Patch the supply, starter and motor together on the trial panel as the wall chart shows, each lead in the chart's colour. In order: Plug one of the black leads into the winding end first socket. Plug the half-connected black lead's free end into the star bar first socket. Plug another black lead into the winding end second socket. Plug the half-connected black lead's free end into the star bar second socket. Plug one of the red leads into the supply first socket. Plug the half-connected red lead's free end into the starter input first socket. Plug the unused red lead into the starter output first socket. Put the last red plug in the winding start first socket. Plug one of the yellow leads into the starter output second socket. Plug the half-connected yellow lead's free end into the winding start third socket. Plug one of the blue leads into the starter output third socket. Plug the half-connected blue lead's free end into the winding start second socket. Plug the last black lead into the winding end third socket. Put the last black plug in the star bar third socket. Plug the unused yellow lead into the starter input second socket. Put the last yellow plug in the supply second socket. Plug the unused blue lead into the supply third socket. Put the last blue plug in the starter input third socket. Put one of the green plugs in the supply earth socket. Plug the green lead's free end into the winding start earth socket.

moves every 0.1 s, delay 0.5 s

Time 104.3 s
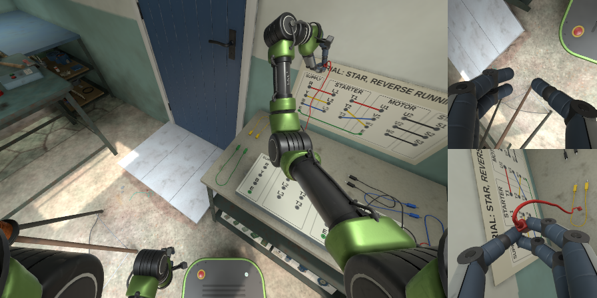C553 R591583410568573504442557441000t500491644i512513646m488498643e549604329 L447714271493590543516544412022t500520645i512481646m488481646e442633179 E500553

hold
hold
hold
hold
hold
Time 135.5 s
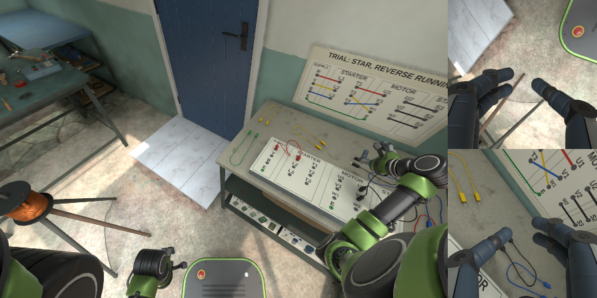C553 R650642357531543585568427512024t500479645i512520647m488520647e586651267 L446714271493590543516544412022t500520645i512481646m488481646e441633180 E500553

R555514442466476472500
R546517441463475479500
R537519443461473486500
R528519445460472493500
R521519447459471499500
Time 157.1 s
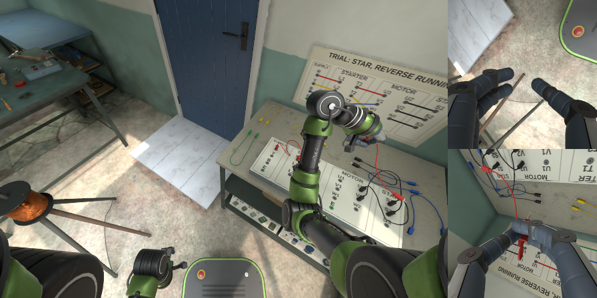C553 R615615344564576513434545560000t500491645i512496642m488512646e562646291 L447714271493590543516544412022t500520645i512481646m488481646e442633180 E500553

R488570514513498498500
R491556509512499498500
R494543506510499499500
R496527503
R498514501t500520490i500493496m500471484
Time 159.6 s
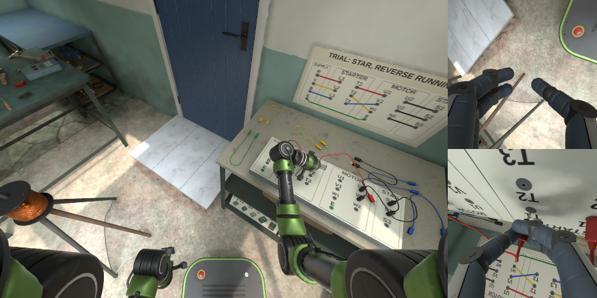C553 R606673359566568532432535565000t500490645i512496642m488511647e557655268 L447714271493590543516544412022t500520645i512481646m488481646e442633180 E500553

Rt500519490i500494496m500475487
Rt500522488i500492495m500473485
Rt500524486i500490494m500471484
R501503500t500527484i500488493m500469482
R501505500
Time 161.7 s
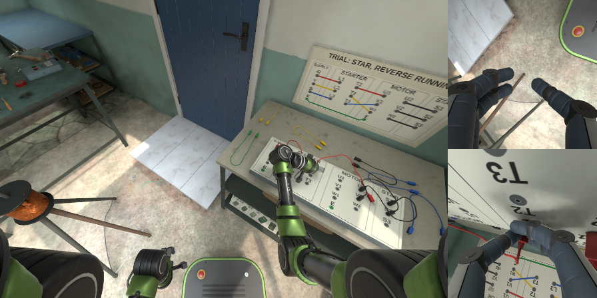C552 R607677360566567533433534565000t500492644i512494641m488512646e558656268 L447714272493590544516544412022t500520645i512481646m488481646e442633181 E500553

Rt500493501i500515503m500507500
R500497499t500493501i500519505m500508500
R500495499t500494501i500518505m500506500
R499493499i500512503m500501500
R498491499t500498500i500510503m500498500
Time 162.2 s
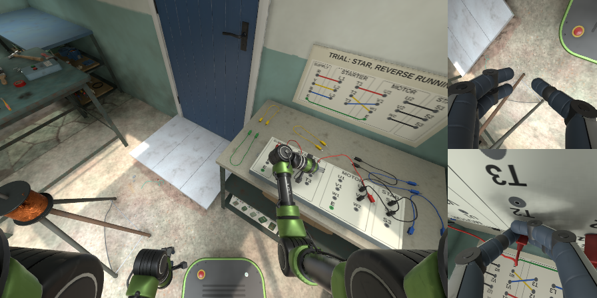C553 R606678359565568532432534565000t500488644i512496640m488514647e557656267 L447714271493590543516544412022t500520645i512481646m488481646e441633180 E500553

R495487497i500508502
R492482496499500501500t500498500i500504501m500499500
R494476495496500509500
R501470495492499518500m500501500
R518464496488497527500
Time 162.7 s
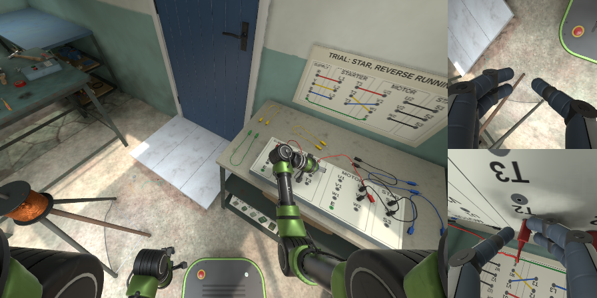C553 R606677359565569532432534565020t500481645i512515646m488521647e557656267 L447714271493590543516544412022t500520645i512481646m488481646e442633180 E500553

R537459497485494532500
R555457500486491531500
R567459502489489528500
R576467501490488526500
R581478498491486525500
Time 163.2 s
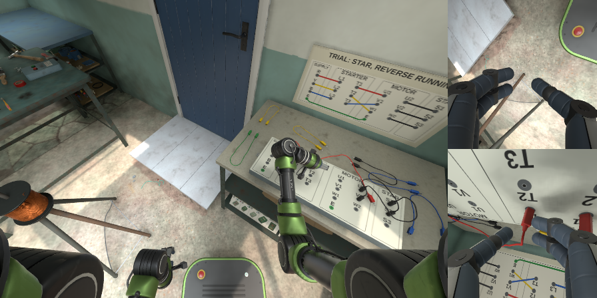C553 R605669357558576529429530563024t500479645i512520647m488520647e557655269 L447714271493590543516544412022t500520645i512481646m488481646e442633180 E500553

R582496494490483526500
R579512490491480527500
R567524490493479527500
R552528491496478525500
R534527494499481520500
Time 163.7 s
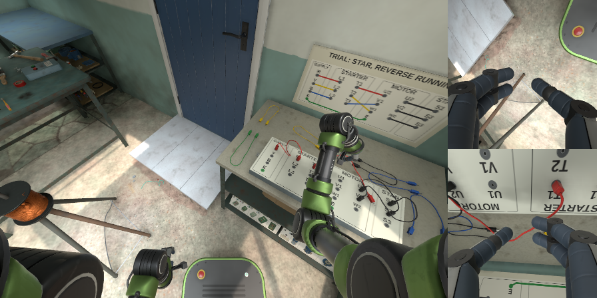C553 R625655358521596518414509550024t500479645i512520647m488520647e570648285 L447714271493590543516544412022t500520645i512481646m488481646e442633180 E500553

R519523496501484515500
R508516498501490509500
hold
hold
hold
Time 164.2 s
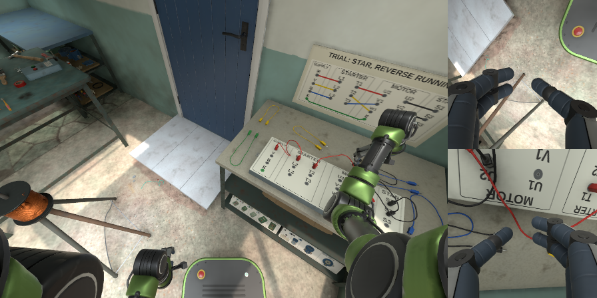C553 R652662355479598507405478524024t500479645i512520647m488520647e596634293 L446714271493590543516544412022t500520645i512481646m488481646e441633180 E500553

hold
hold
R499499499
R499500499
R496508500
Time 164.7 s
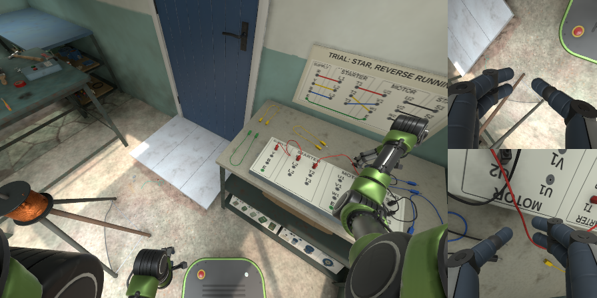C553 R654666354471596505406470515024t500479645i512520647m488520647e599633293 L446714271493590543516544412022t500520645i512481646m488481646e441633180 E500553

R493517500
R490525501
R490526501500500500500
R491522500
R493516500
R496509499
R498504499500500500500
hold
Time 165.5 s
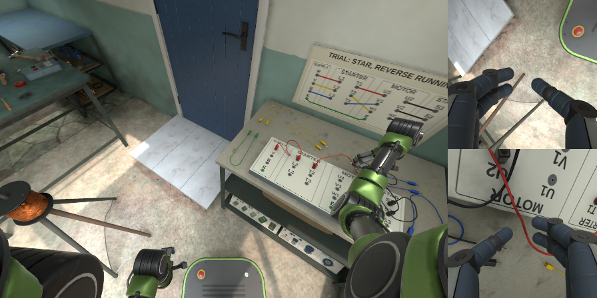C553 R653670355471596505406471515024t500479645i512520647m488520647e598634292 L446714271493590543516544412022t500520645i512481646m488481646e441633180 E500553

Rt500504500i500495500m500495500
Rt500505500i500494500
Rt500505500m500495500
Rt500505500i500494500m500494500
Rt500505500i500494500m500495500
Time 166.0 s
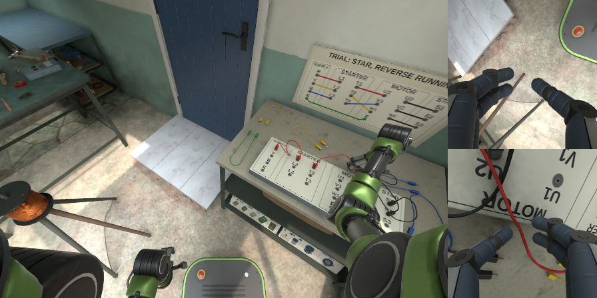C553 R651677355471596505406470516024t500479645i512520647m488520647e596636291 L446714271493590543516544412022t500520645i512481646m488481646e441633180 E500553

Rt500505500i500494500m500494500
Rt500505500i500494500m500494500
Rt500505500i500494500m500494500
Rt500505500i500495500m500494500
Rt500501499i500498499m500498499
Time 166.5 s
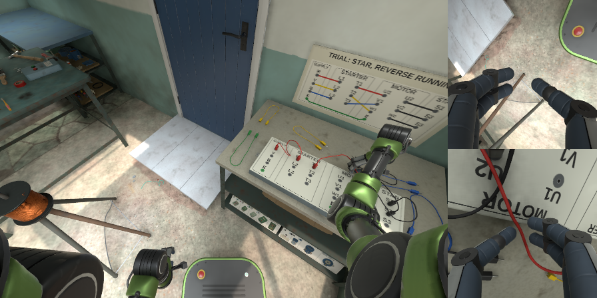C553 R651677355471595505406470516013t500484645i512514647m488515647e596636291 L446714271493590543516544412022t500520645i512481646m488481646e441633180 E500553

Rt500509496i500492497m500492497
Rt500519489i500483492m500484492
Rt500529482i500476487m500477487
Rt500528481i500476486m500477486
R499498500i500478486
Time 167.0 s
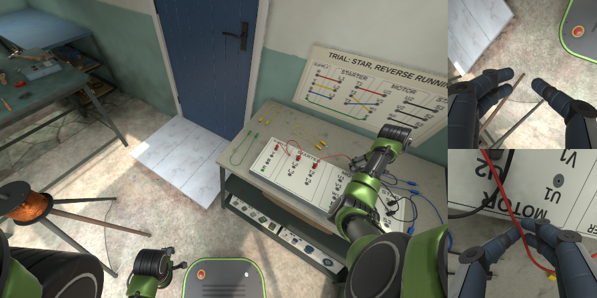C553 R651677355471595505406470516000t500492646i512506647m488507647e596636291 L446714271493590543516544412022t500520645i512481646m488481646e441633180 E500553

R499496501
R500494503t500523484
R501490506500499500500
R502486508500498500500
R502483510500497500500
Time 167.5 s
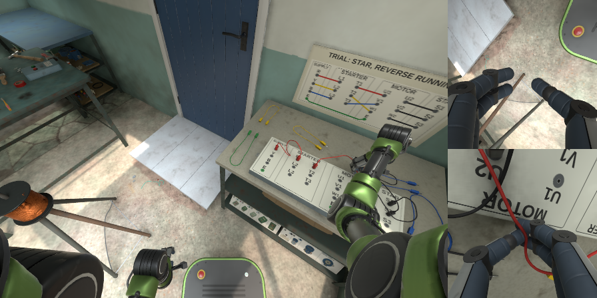C553 R651677355471595505406470516000t500500642i512500645m488500644e596636291 L446714271493590543516544412022t500520645i512481646m488481646e441633180 E500553

R502482511500496500500
R503481512500496500500m500480488
R503481512500496500500
R503481511500496500500
R503481511500496500500
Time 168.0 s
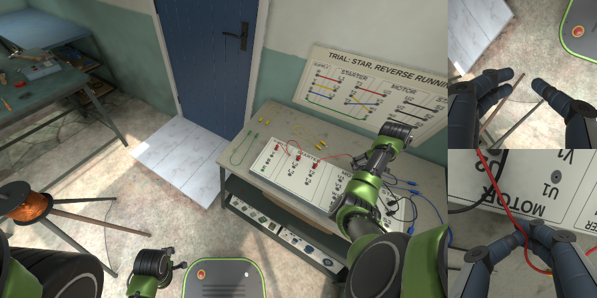C553 R651675357471595505406470515000t500501641i512499644m488500644e597635292 L446714271493590543516544412022t500520645i512481646m488481646e441633180 E500553

R503481511500496500500
R502481512500496500500t500522484
R499482517500493500500
R495483523501490500500
R493483528501487499500
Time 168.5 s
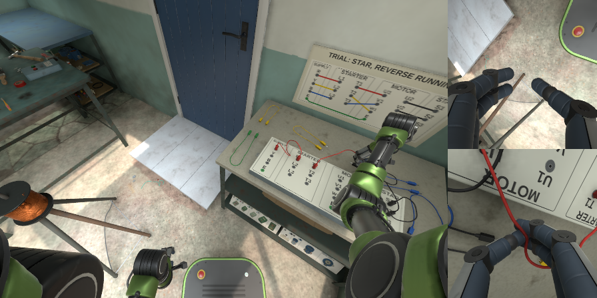C553 R653668361470595503405470510000t500501641i512499644m488500644e599630296 L446714271493590543516544412022t500520645i512481646m488481646e441633180 E500553

R491483530501486499500
R491483531500485499500
R490484531500485500500
R490484532500485500500
R490484532501485500500
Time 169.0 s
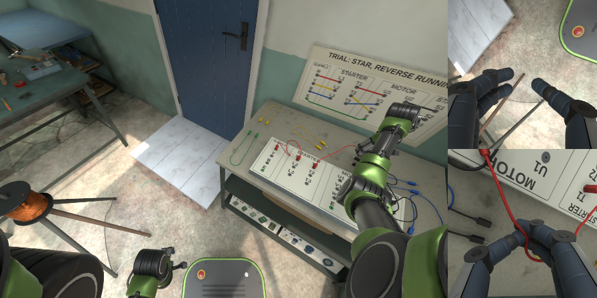C553 R653662367470595500405470503000t500501641i512499644m488500644e601624301 L446714271493590543516544412022t500520645i512481646m488481646e441633180 E500553

R491483532501485500500
R491484530501486500500
R493487521501490500500
hold
hold
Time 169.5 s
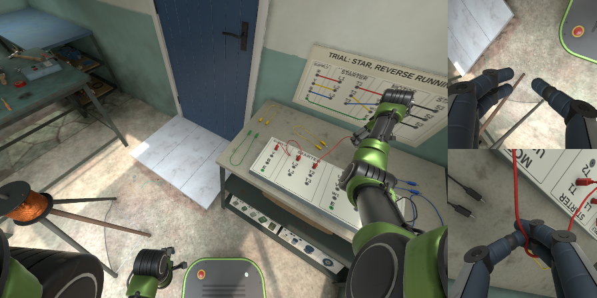C553 R650656379471595495406470485000t500501641i512499644m488499644e602615309 L446714271493590543516544412022t500520645i512481646m488481646e441633180 E500553

hold
hold
hold
hold
hold
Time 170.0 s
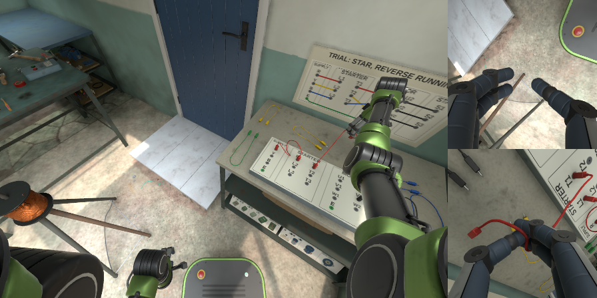C553 R647652389472595490410470469000t500501641i512498644m488500644e602604316 L446714271493590543516544412022t500520645i512481646m488481646e441633179 E500553

hold
hold
hold
hold
hold
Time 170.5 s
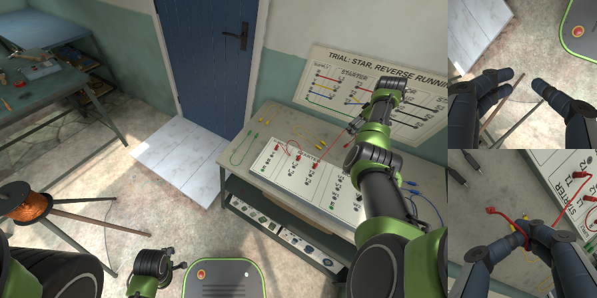C553 R647651389472595491410470468000t500501641i512498644m488500644e602604316 L446714271493590543516544412022t500520645i512481646m488481646e441633179 E500553

hold
hold
hold
hold
hold
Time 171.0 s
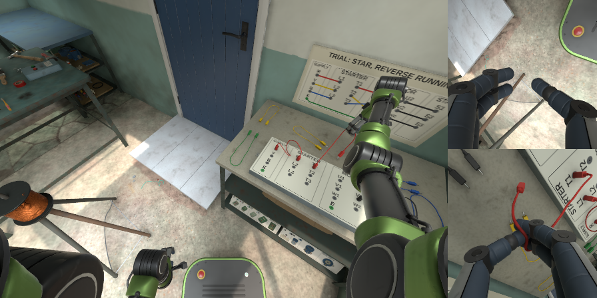C553 R647651389472595491410470468000t500501641i512498644m488500644e602604316 L446714271493590543516544412022t500520645i512481646m488481646e441633179 E500553

hold
hold
hold
hold
hold
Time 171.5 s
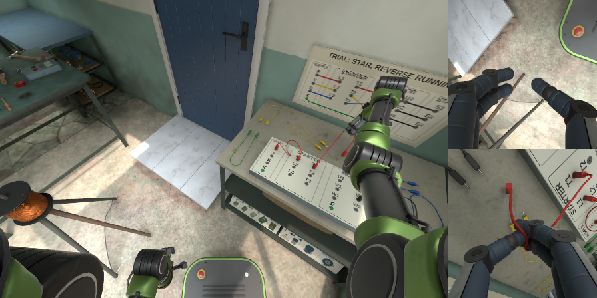C553 R647651389472595491410470468000t500501641i512498644m488500644e602604316 L446714271493590543516544412022t500520645i512481646m488481646e441633179 E500553

hold
hold
hold
hold
hold
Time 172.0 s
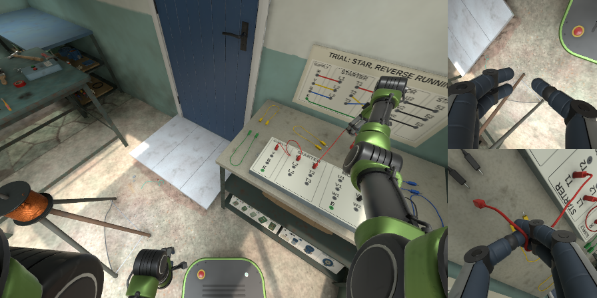C553 R647651389472595491410470468000t500501641i512498644m488500644e602604316 L446714271493590543516544412022t500520645i512481646m488481646e441633179 E500553

hold
hold
hold
hold
hold
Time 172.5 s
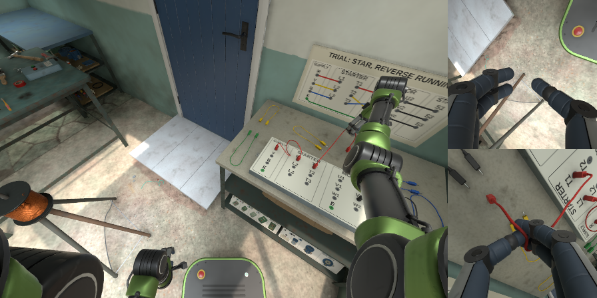C553 R647651389472595491410470468000t500501641i512498644m488500644e602604316 L446714271493590543516544412022t500520645i512481646m488481646e441633179 E500553

hold
hold
hold
hold
hold
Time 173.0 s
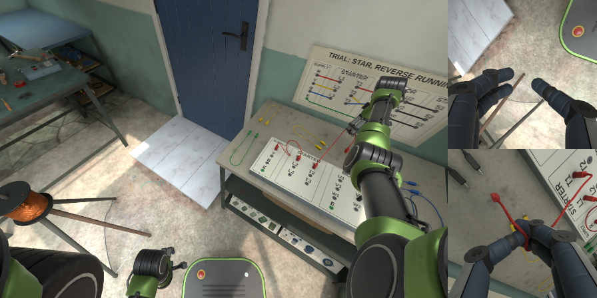C553 R647651389472595491410470468000t500501641i512498644m488500644e602604316 L446714271493590543516544412022t500520645i512481646m488481646e441633179 E500553

R498506499500497500500
R497514499500493500500
R496522499500490500500
R495524498500489499500
R492523496500490500500
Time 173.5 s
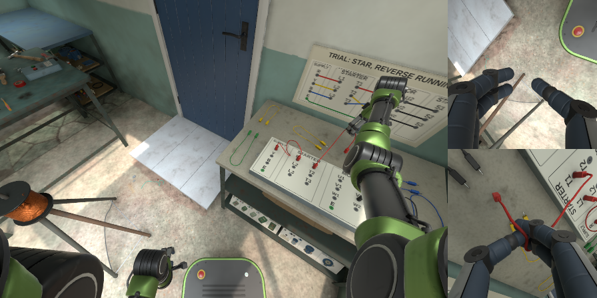C553 R647651389472595491410470468000t500501641i512498644m488500644e602604316 L446714271493590543516544412022t500520645i512481646m488481646e441633179 E500553

R489521493500491500500i500481488
R487521491500491500500
R486520490500492500500
R486520490500492500500
R486519490500492500500
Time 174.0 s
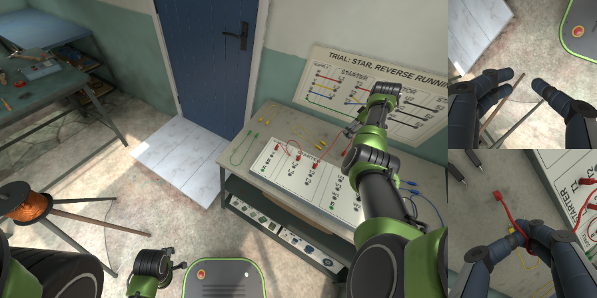C553 R646658389473595488413470460000t500501641i512498644m488499644e601606316 L446714271493590543516544412022t500520645i512481646m488481646e441633179 E500553

R486519490500493500500
R487519490500494500500
R487519490500495500500
R488519490500495500500
R487519490500495500500
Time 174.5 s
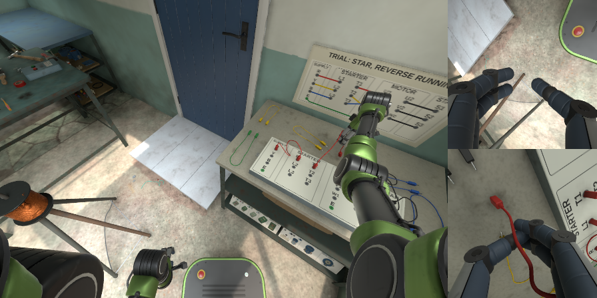C553 R642666386474595485418470451000t500501641i512498644m488499644e598614313 L446714271493590543516544412022t500520645i512481646m488481646e441633179 E500553

R488518490500495500500
R488518490500495500500
R489517490500496500500t500521485m500482489
R491513493500497500500t500511492i500491494m500492494
Rt500490502i500511501m500511501
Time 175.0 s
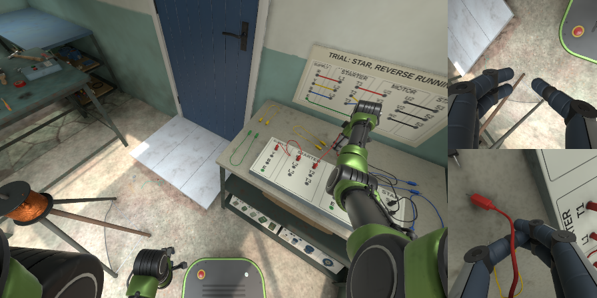C553 R637674383476595483423470444000t500501641i512498644m488498644e594621309 L446714271493590543516544412022t500520645i512481646m488481646e441633179 E500553

Rt500475505i500523503m500524503
Rt500474505i500524503m500524503
hold
Rt500491501
Ri500504500
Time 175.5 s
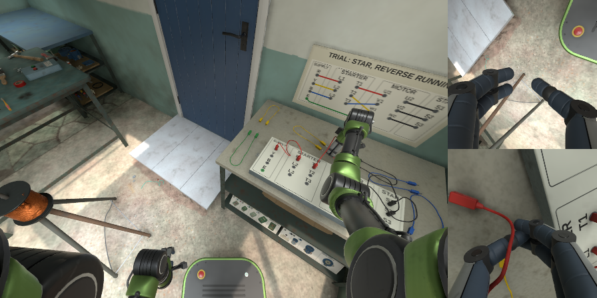C553 R633680380477595481426470440000t500501641i512499644m488499644e591627305 L446714271493590543516544412022t500520645i512481646m488481646e441633180 E500553

hold
hold
hold
hold
hold
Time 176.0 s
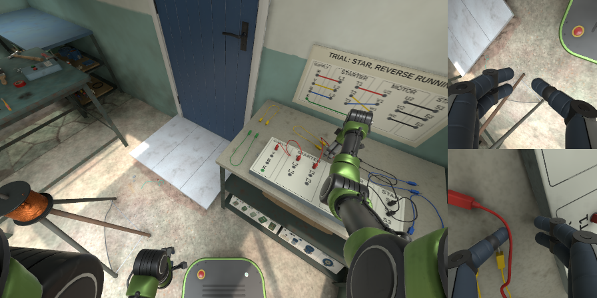C553 R633681379477595481426470440032t500475646i512523647m488524647e591628304 L446714271493590543516544412022t500520645i512481646m488481646e441633180 E500553

hold
hold
hold
R500498499
R500495499
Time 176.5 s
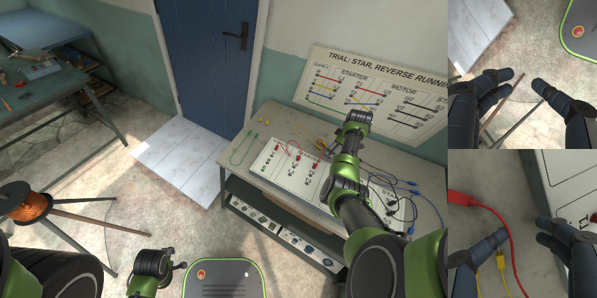C553 R633681379477595481426470440033t500475646i512524647m488525647e591628304 L446714271493590543516544412022t500520645i512481646m488481646e441633180 E500553

R499490499
R499482499
R499474499
R499466499
R499463499
R499470499
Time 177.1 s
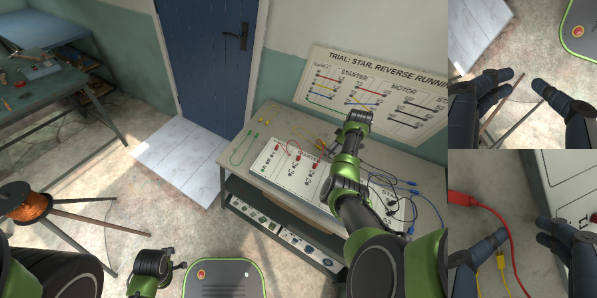C553 R633681379477595481426470440033t500475646i512524647m488525647e591628304 L446714271493590543516544412022t500520645i512481646m488481646e441633180 E500553

R499481499
hold
hold
hold
hold
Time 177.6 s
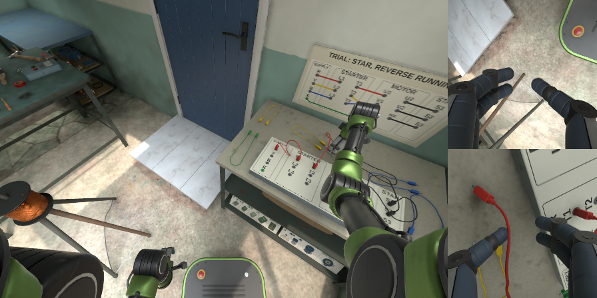C553 R633670379477595481426470440033t500475646i512524647m488525647e591627305 L446714271493590543516544412022t500520645i512481646m488481646e441633180 E500553

R499500499t500504500i500495500m500496500
R499502499t500505500m500495500
R499504499t500505500i500495500m500495500
R500506499t500505500i500494500m500495500
R500507499t500505500i500495500m500495500
R500507499t500505500i500495500m500495500
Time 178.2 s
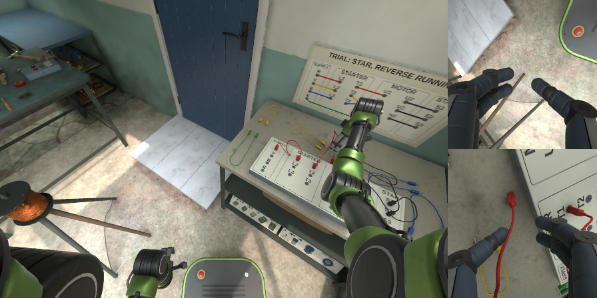C553 R633667379477595481426470440033t500475646i512524647m488525647e591626306 L446714271493590543516544412022t500520645i512481646m488481646e441633180 E500553

R499507499t500505500i500494500m500495500
R499507499t500505500i500494500m500495500
R499506499t500505500i500494500m500495500
R499506500t500505500i500494500m500495500
R500504503t500505500i500494500m500495500
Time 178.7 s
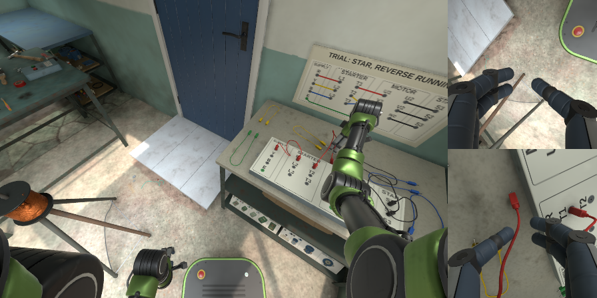C553 R633669379477595481426470440019t500481646i512517647m488518647e591626305 L446714271493590543516544412022t500520645i512481646m488481646e441633180 E500553

R501503506t500505500i500495500m500495500
R503503511t500505500m500494500
R504504514t500507497i500494498m500494498
R505506517t500519489i500484492m500485492
R505506518t500523485i500480489m500481490
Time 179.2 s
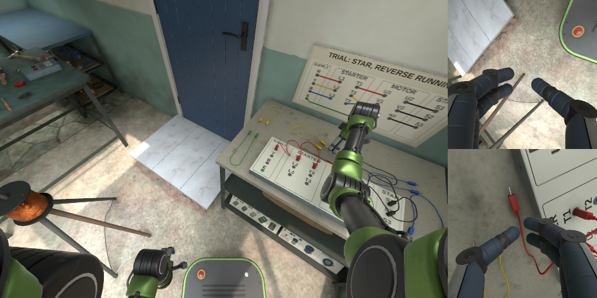C553 R633672379477595481426470440003t500489646i512509647m488511647e591627305 L446714271493590543516544412022t500520645i512481646m488481646e441633180 E500553

R505506518t500523486i500481489m500482490
R505506518t500515492i500487493m500488494
R502508515t500508496i500493496m500494497
R499511511t500501500i500498499m500499500
R495514507t500497501i500501500m500502501
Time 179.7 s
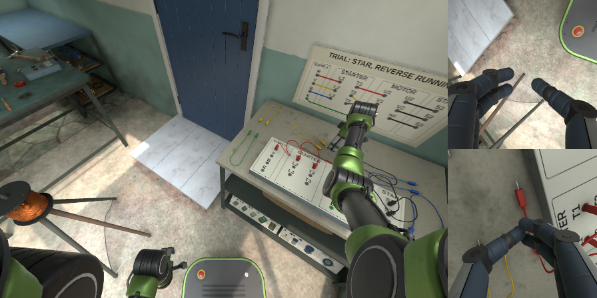C553 R634674384477595481426470440000t500496644i512503646m488504646e592623308 L446714271493590543516544412022t500520645i512481646m488481646e441633180 E500553

R494515505
R494515504t500498500m500501500
R494515504i500501500m500501500
R495511503t500490502i500509502m500509502
Rt500475503i500524503m500524503
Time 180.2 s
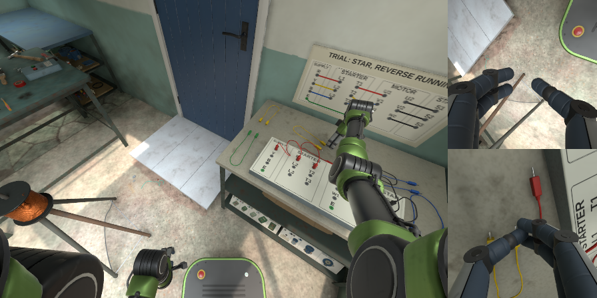C553 R636678390476595480426469440000t500498643i512503646m488504645e595613315 L446714271493590543516544412022t500520645i512481646m488481646e441633179 E500553

Rt500466502i500532501m500531501
Rt500472500i500528499m500527499
Rt500484499
Rt500494499i500508499m500507499
hold
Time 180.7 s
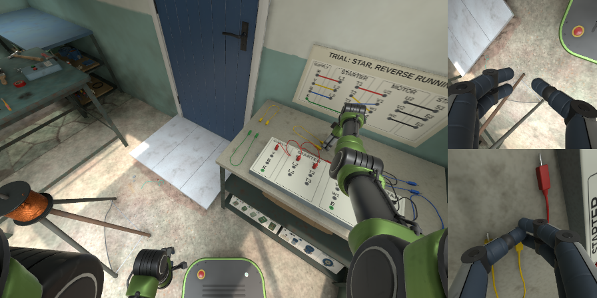C553 R634684392476595481426470440000t500495644i512505646m488506646e595610317 L446714271493590543516544412022t500520645i512481646m488481646e441633179 E500553

hold
Rt500501500i500499500
hold
hold
hold
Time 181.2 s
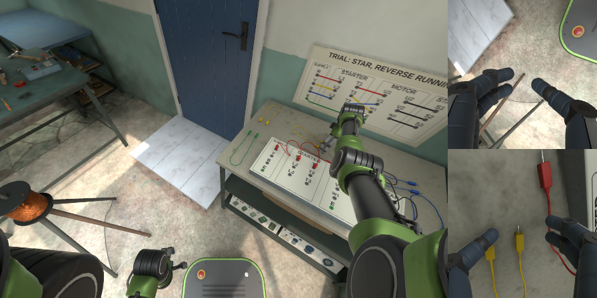C553 R634684392477595481426470440060t500460645i512538647m488538647e594610317 L446714271493590543516544412022t500520645i512481646m488481646e441633179 E500553

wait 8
R500496499
R500492499
R500486499
R499481499
R499474499
R499469500
R500464500
R500464500
R500472500
hold
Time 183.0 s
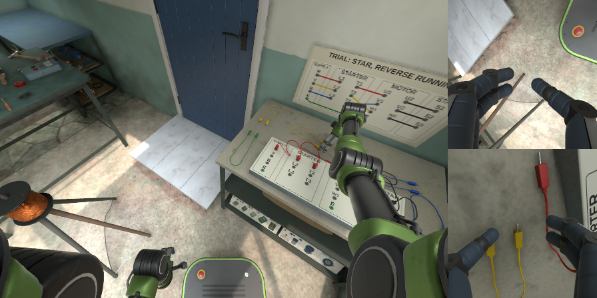C553 R634681393477595481426470440059t500461645i512537647m488538647e594611316 L446714271493590543516544412022t500520645i512481646m488481646e441633179 E500553

hold
hold
hold
hold
R497488496501505500500t500492500i500509500m500508500
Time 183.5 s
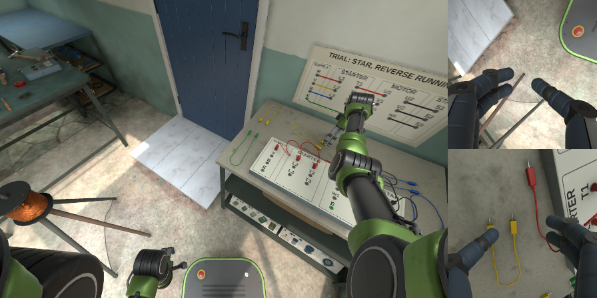C553 R634669393477595481426470440059t500461645i512537647m488538647e594612316 L446714271493590543516544412022t500520645i512481646m488481646e441633179 E500553

R494477493501510500500t500483500i500517500m500517500
R486468483500519501500t500476500i500525500m500524500
R476467471499526502500t500473500i500527499m500523500
R464479458497533503500t500481500i500522499m500519500
R456495449496537504500t500487499m500514499
R457514450497538504500t500494500
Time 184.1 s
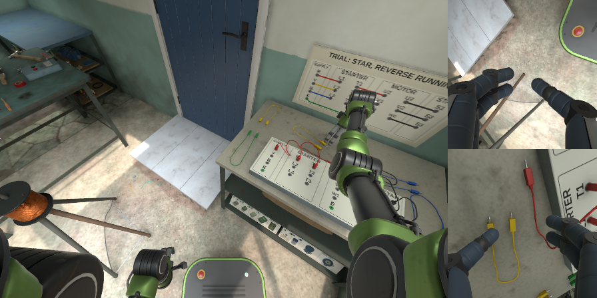C553 R634667393476595481426470440061t500460645i512538647m488539647e594611316 L446714271493590543516544412022t500520645i512481646m488481646e441633179 E500553

R464526457498535503500t500497500
R475531469499529501500
R484530480500522500500
R491521489
R496512494500507500500
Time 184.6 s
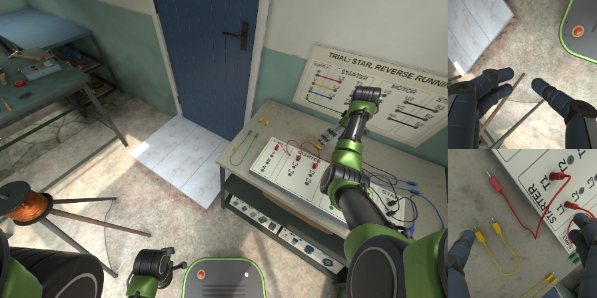C553 R625658383470595490411468468126t500428646i512573646m488570647e589624309 L446714271493590543516544412022t500520645i512481646m488481646e441633179 E500553

R498504497
hold
hold
hold
R499506499
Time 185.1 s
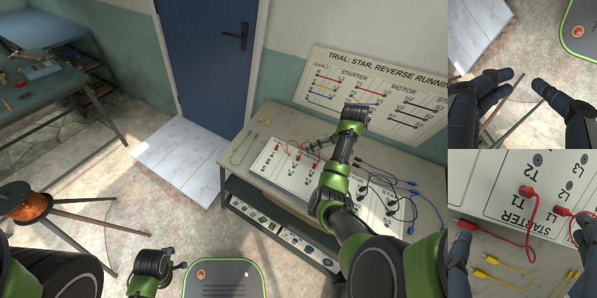C553 R615668371466594501406466503126t500425646i512574646m488574646e582638297 L447714271493590543516544412022t500520645i512481646m488481646e441633180 E500553

R500512500
R500518500
R500520500500500501500
R500521499
R499521499
R499519499
